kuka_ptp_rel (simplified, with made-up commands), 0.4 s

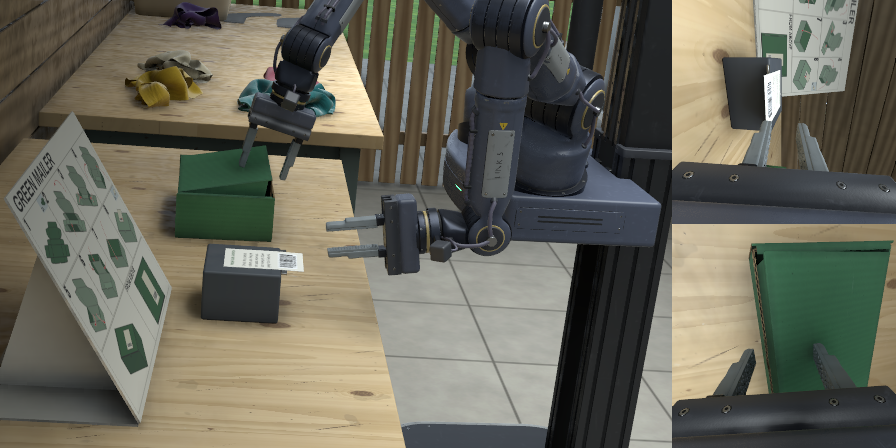R joints -23 55 6 90 -49 41 -27, 526 16 104, 27 0 -96, 96 1 27, 66. L joints 47 49 -13 123 -56 -84 78, 439 407 107, 99 -3 -15, 14 -9 99, 28. Torso joints 533. Base. Camera 645 1949 637, -13 -94 -31, -99 10 9

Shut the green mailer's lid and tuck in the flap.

R: PTP_REL {A1 5.54, A2 5.58, A3 6.04, A4 -10.93, A5 9.43, A6 13.65, A7 -11.99}
R: GRIP(65.5)
L: PTP_REL {A1 2.11, A2 1.20, A3 -0.40, A4 -2.46, A5 -3.05, A6 -0.74, A7 4.61}
